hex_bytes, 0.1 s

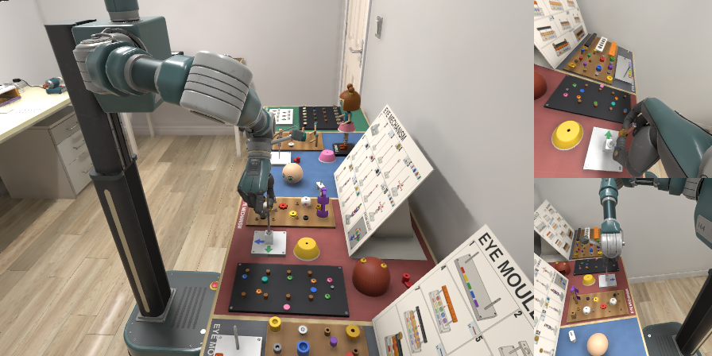R -15 511 674, 19 98 -7, -36 1 -93, 4, tips 18 33 106, 18 59 108, 7 45 63, -10 43 56, -22 42 51. Base. Camera 615, -2 52 85, 100 4 0

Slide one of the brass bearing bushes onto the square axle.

7E27FA86E7E686D7F9FFE8008008008008008008008008008017F080E80980080D800800800
